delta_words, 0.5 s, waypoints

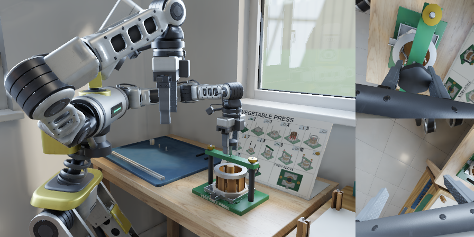R -21 131 639, 0 100 0, 11 0 99, 110. L 185 345 1013, -1 100 0, 70 0 71, 47. Base. Camera 535, 0 22 98, 100 2 0

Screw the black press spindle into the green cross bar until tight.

R right 0 L cw 6 open 11 B500500500
